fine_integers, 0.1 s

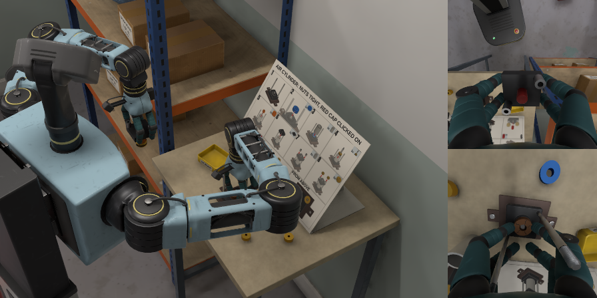R 469 -116 42, 3 0 -100, 12 99 0, 23, tips 19 -18 131, 19 21 131, -19 13 129, -19 -12 129. L 330 134 194, 0 0 -100, 25 97 0, 52, tips 19 33 131, 19 -35 131, -19 -35 131, -19 34 131. Base. Camera -340 -859 1255, 51 51 -69, 71 -70 1
46880,-11586,4231,1808,31041,-8,2294,1854,-1844,13078,1857,2070,13094,-1857,1294,12903,-1857,-1227,12884,32954,13377,19449,-4008,-31117,30,5209,1858,3337,13068,1857,-3492,13119,-1857,-3451,13122,-1857,3388,13123,0,0,0

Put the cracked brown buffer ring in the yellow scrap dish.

46838,-11566,4724,1811,31037,-7,794,1854,-992,12800,1857,767,12655,-1857,628,12671,-1857,-565,12653,32944,13369,19536,-4009,-31115,7,3712,1857,1762,12786,1857,-978,12527,-1857,-940,12525,-1857,1001,12544,3,13,1
